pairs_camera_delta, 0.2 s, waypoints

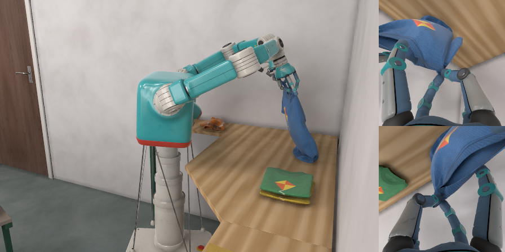R 460 -157 1377, 45 88 16, 88 -40 -27, 0, tips 0 -9 122, 76 0 121, 0 3 119, -75 0 122. L 469 -219 1539, 43 90 10, -75 30 59, 0, tips 0 8 121, 75 0 122, 0 -4 119, -83 0 119. Base. Camera 564, 0 -96 -28

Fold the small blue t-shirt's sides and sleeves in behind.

R: position x=-42 y=+22 z=+9 rotation rx=+1.2 ry=-1.4 rz=+4.9 thumb thumb_x=+0 thumb_y=+23 thumb_z=-18 index index_x=-1 index_y=+0 index_z=+0 middle middle_x=+0 middle_y=-27 middle_z=-24 ring ring_x=-1 ring_y=+0 ring_z=+0 | L: position x=-43 y=+22 z=+8 rotation rx=+1.2 ry=-2.7 rz=+4.0 thumb thumb_x=+0 thumb_y=-22 thumb_z=-17 index index_x=+0 index_y=+0 index_z=+0 middle middle_x=+0 middle_y=+26 middle_z=-24 ring ring_x=-2 ring_y=+0 ring_z=-1 | base forward=+0 left=+0 turn_left=+0.0
